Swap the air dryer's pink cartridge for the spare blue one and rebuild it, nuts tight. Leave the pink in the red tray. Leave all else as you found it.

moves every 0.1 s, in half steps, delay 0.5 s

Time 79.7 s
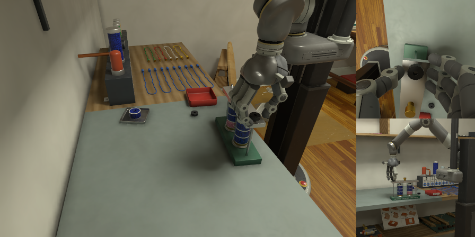C534 R558587387500600500400500493042t500466676i530532678m500532678r470531678e621467443

R499500502501612502500e542544472
R498500501501610502500
R499502498500610500500
R498502501500610500500e532556473
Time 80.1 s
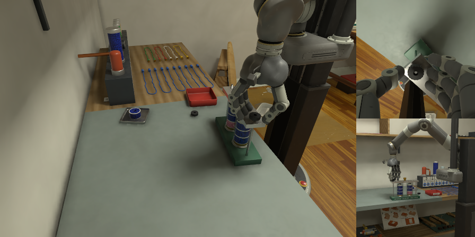C534 R558587387501600500430500571042t500466676i530532678m500532678r470532678e630473437

R499500502500610500500
R501500502500604500500
R500500500500564500500
hold
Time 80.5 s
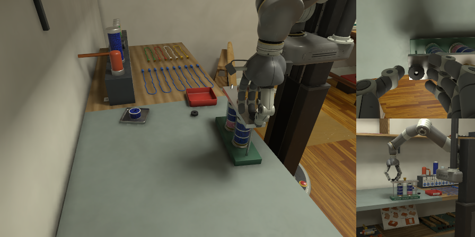C534 R558587387500600500508500600042t500466676i530532678m500532678r470532678e639483431

R499500502
hold
R500500500500500500500
R500500500
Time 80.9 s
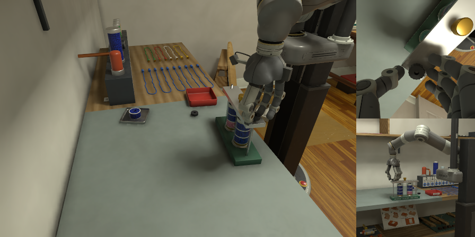C534 R558587387500600500576500565042t500466676i530532678m500532678r470532678e645495426

Rt500509499i500492500m500491499r500492500
R498500501500496500500t500512499i500488500m500488499r500488500
R498500501500488500500t500502500i500500501m500499500r500499500
R498500501500476500500t500502499i500501499m500499499r500501499
R498500501500450500500t500506498i500500499m500496499r500500499
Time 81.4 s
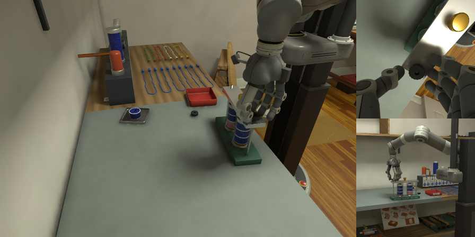C534 R557587387500600500578500562042t500466676i530532678m500532678r470532678e646496425

R500498500500418500500t500512496i500495498m500492498r500495499
R502498499500400500500t500511496r500495499e477454521
R502498499500394500500t500512496i500493498m500489497r500494498
R501498502500392500500i500495499r500495499
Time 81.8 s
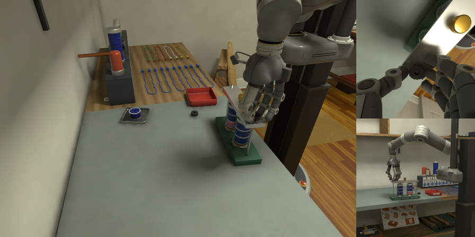C534 R557587387500600500574500567031t500473676i530526678m500528679r470525678e645496426

R501498502500392500500m500488497
R501498504500394500500i500498500
R499498504500394500500t500511496r500498500e467462525
R499498504500394500500i500499500m500487497
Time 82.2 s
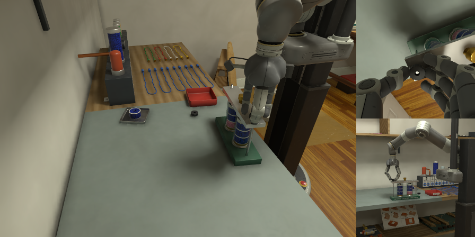C534 R557587386500600500520500598026t500478674i530522676m500527678r470522677e641488429

R499498504500394500500t500512496i500499500
R497498503498394499500
R497498503499394498500i500499500
R497498503500394500500e464478522
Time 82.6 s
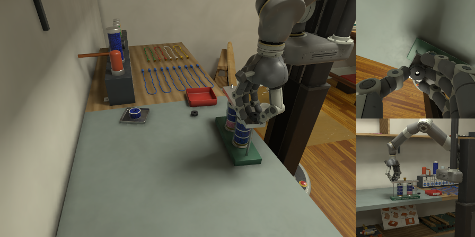C534 R558587386500600500441500581025t500478674i530518676m500527678r470517676e633477435

R497498503500392500500t500513496r500499500
R494500502500392500500
R494500502500394500500i500499500m500486496
R494500502500394500500e468488519
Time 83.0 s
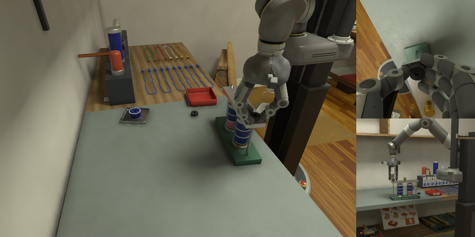C534 R558587387500600500401500512025t500478675i530517676m500527678r470516676e625469441

R496500499500394500500
R496500499500394500500
R496500499499394498500
R495500497499394498500e469496515
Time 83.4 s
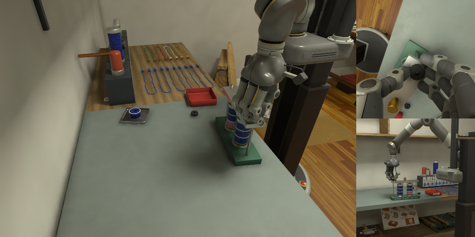C534 R558587387500600500424500435025t500478675i530516676m500527679r470516676e617465446

R495500497500394500500
R497500497500394500500
R497500497500394500500
R499500496500394500500
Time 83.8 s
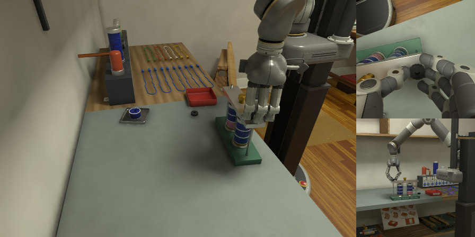C534 R558587388500600500495500400025t500478675i530515676m500527679r470515676e610462451

R499502498500392500500e474500511
R499500498499418498500
R502494499499462498500i500499500m500484495r500499500
R502490499
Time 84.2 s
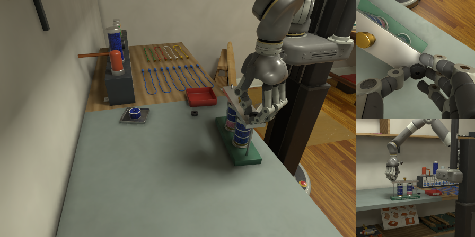C534 R557586388500600500570500428025t500479675i530515675m500527679r470515676e603461455

R502486499
R500482500
R500480500t500510497i500501501m500484496
R501484502t500509497r500501501
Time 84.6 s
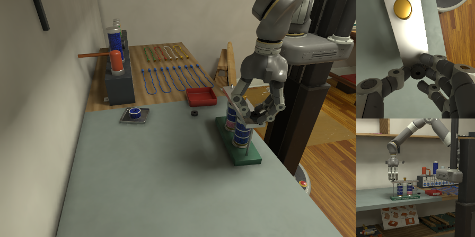C534 R557586387500600500599500488025t500479675i530515675m500528679r470515676e597460458

Rr500501500
Rt500508497m500485496r500501500
R500500500t500507498i500501500m500486496r500501500
Rt500506498
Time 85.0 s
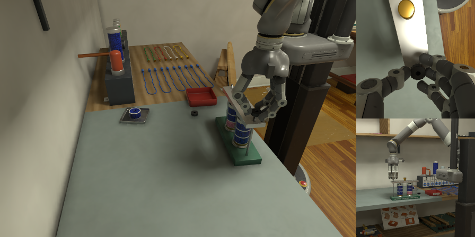C534 R557583387500600500599500489025t500480675i530515676m500528679r470514676e597459459

R501496496500510500500r500501500
R504492484500528500500t500506498i500501500
R508500469500554500500
R512518451500578500500
R514534438500592500500t500507498i500499500m500485496e525542437
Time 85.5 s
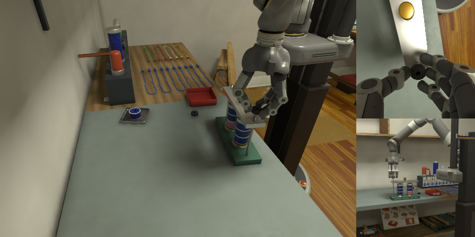C534 R557581387500600500599500489025t500480675i530516676m500528680r470516676e598459460

R514544436500600500500e529550432
R514548438500602500500e528552435
R514550443500602500500
R512554445499604502500
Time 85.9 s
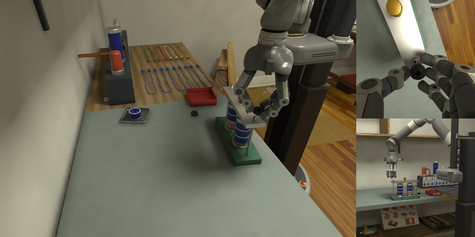C534 R558581384500600500594500467025t500479675i530517676m500528680r470516676e599460457

R511560449499604502500i500501500m500486496r500500501
R512562453498602501500t500506498m500487496r500501501
R508566459498602501500e529570453
R507570465498604501500e529574455
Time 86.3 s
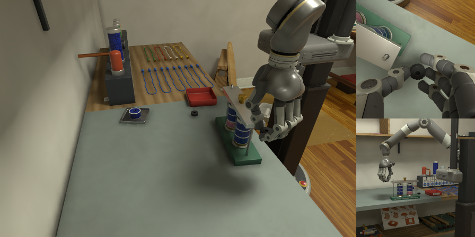C534 R561589370501600500547500412025t500479676i530516676m500527680r470516676e604471443

R507574471498604501500e525572462
R503576481498604501500e522572467
R501568489498592501500
R500554494498572501500
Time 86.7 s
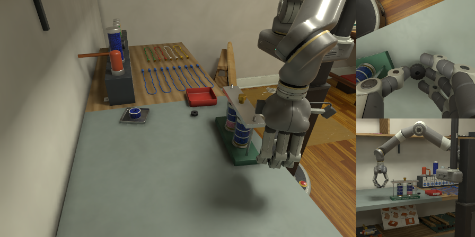C534 R564602358500600501470501404025t500479676i530517676m500527680r470517677e610485430

R498538499498544501500
R499530502
R499518502
hold
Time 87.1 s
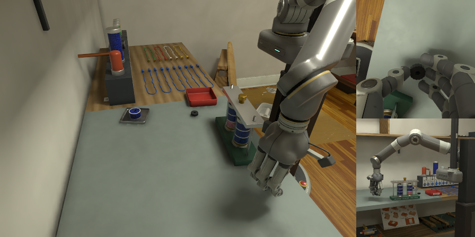C534 R565619351500600501411501455025t500478676i530517676m500527679r470517677e616502421

hold
R500502500500500500500t500505499m500492498
Rt500501500m500498500
Rt500499500i500501500m500501500r500501500
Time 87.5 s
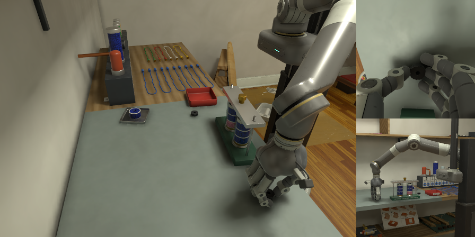C534 R565628351500600500401501489025t500478676i530517676m500527679r470517677e617510418

Rt500498500i500503500m500503500r500503500
R501502502t500497499i500504500m500504500r500504500
Rt500494499i500507500m500506500r500507500
Rt500485500i500515501m500514500r500515501
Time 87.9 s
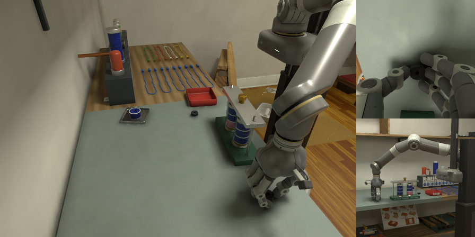C534 R565629351500600500401500489026t500478676i530517676m500527679r470517677e617510418

Rt500479500i500522501m500524499r500523501
Rt500482500i500520501m500526498r500520501
Rm500521498
Rm500504500r500506500
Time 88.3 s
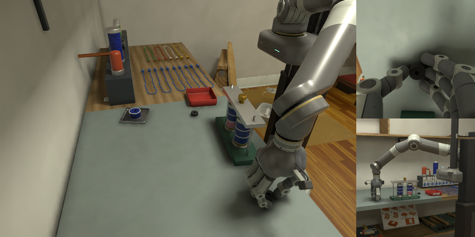C534 R565629350500600500401500489030t500475676i530519676m500528679r470519677e617510418

Rm500492501r500505500
Rm500489501
R500498500i500501500r500503500
R500490500m500496500
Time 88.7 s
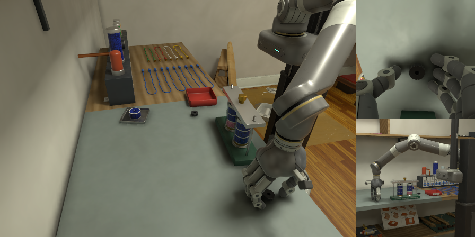C534 R565629351500600500401500489068t500457676i530540678m500549678r470540678e617510418

R500468500r500499500
R499438504
R499406511
R497386519
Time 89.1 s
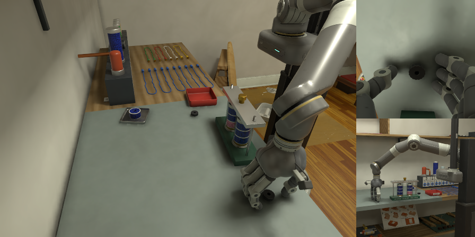C534 R565629351500600500401500489074t500452676i530545678m500550678r470546678e617510418

R493378537e518416537
R489384559e520412544
R485400583
R482422602
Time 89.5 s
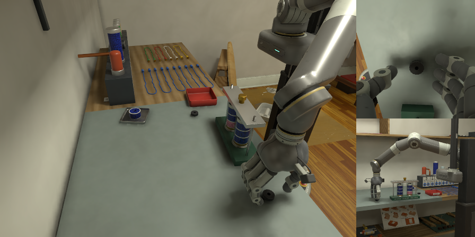C534 R565622351500600500401500489071t500452676i530546678m500546678r470547678e618505420

R480446617
R477466628
R478484632e500438562
R479496630e499450556
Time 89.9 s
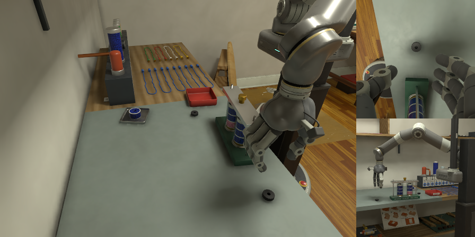C534 R564596359500600499401500489071t500452676i530546678m500546678r470546678e622486428

R480506619e493460550
R481516600e489472536
R487528566
R492536533
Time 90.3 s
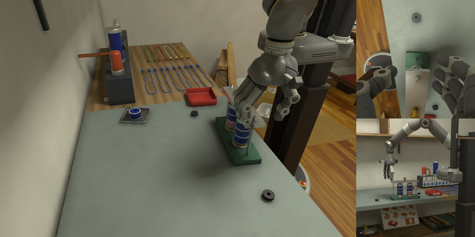C534 R560584384500600499401500489071t500452676i530546678m500546678r470546678e623467443

R497534513
R501524504
R501510502
hold
